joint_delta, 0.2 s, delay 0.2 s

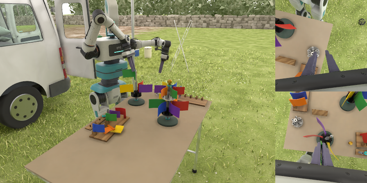R joints 150 -1 -109 126 -62 48 97, 276 46 1062, 29 10 -95, 24 -97 -3, 5. L joints 85 81 -79 119 -77 98 -104, 325 347 998, -16 -12 -98, -61 79 1, 32. Torso joints 401. Base. Camera 1439 -1085 1527, -65 66 -38, 71 70 -1

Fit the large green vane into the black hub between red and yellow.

R497429473456556500632495 L500500500500500500500500 B500500500
